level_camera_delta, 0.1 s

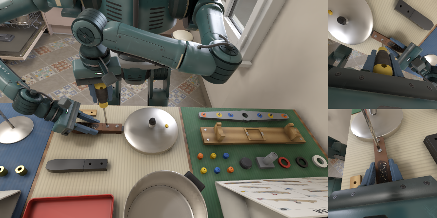R -171 565 381, 81 59 6, 8 0 -100, 33. L -128 411 385, 0 100 0, -94 0 -34, 32. Base. Camera 584, 10 75 65, 99 -13 0

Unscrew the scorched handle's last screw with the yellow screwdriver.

R500501500500500500467 L501500500500563500469 B500500500
